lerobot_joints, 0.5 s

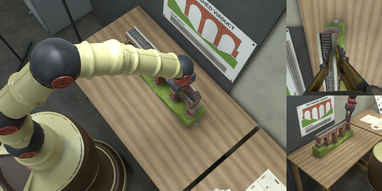R joints 18 10 33 90 5 37 -110, 612 -168 236, 17 0 -98, -98 1 -17, 9. Torso joints 258. Base. Camera 223 -429 1298, 22 31 -93, 78 -63 -3
{"j1.pos": 17.6, "j2.pos": 10.4, "j3.pos": 32.8, "j4.pos": 89.9, "j5.pos": 4.9, "j6.pos": 37.2, "j7.pos": -110.4, "grip.pos": 7, "t1.pos": 258.2, "forward.pos": 0.0, "left.pos": 0.0, "turn_left.pos": 0.0}

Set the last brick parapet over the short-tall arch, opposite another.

{"j1.pos": 17.7, "j2.pos": 10.7, "j3.pos": 33.1, "j4.pos": 89.9, "j5.pos": 5.1, "j6.pos": 36.5, "j7.pos": -110.7, "grip.pos": 15, "t1.pos": 258.2, "forward.pos": 0.1, "left.pos": 0.2, "turn_left.pos": 0.0}
